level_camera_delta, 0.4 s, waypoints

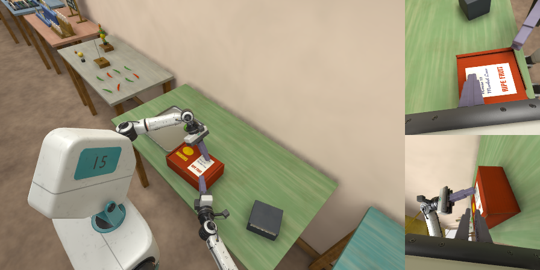R -2 918 583, -10 15 98, -13 98 -16, 12. L 29 937 728, 39 85 -36, -67 -1 -74, 0. Base. Camera 1046, 0 72 69, 100 0 0

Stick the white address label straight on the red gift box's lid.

R550474444500488500500 L472495470500500500500 B500500500
